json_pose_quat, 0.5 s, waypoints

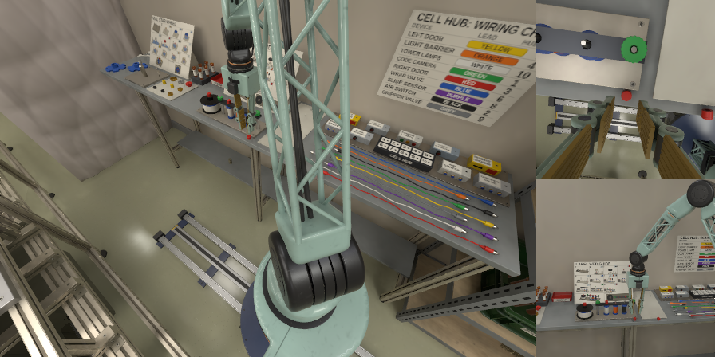R 534 -391 81, 0 0 -100, -100 -1 0, 35. Base. Camera 25 149 612, 37 -51 -77, -81 -59 0
{"arm": {"position": [0.534, -0.391, 0.081], "rotation": [0.001, 0.709, -0.705, 0.003], "gripper": 0.035}, "base": [0.000, 0.000, 0.000]}

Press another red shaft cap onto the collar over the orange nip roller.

{"arm": {"position": [0.534, -0.391, 0.060], "rotation": [0.001, 0.711, -0.703, 0.000]}}
